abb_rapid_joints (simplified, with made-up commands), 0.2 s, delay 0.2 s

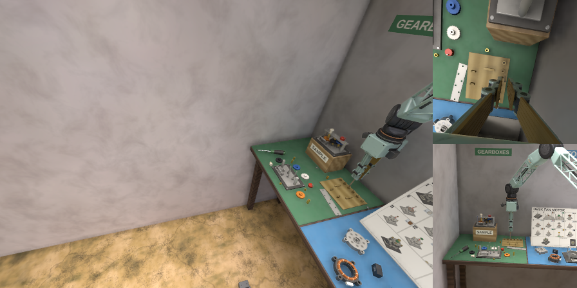R joints 4 51 84 0 45 -50, 923 -64 927, 0 0 -100, 72 -70 0, 15. Torso joints 158. Camera 53 255 1598, 66 41 -63, 53 -85 0
MoveAbsJ [4.1,50.5,84.2,-0.1,45.4,-49.7], v10, fine, tool0;
g_MoveTo 14.6;
Set_torso [157.7];

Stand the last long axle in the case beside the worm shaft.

MoveAbsJ [4.0,52.5,84.4,-0.3,43.2,-49.5], v80, fine, tool0;
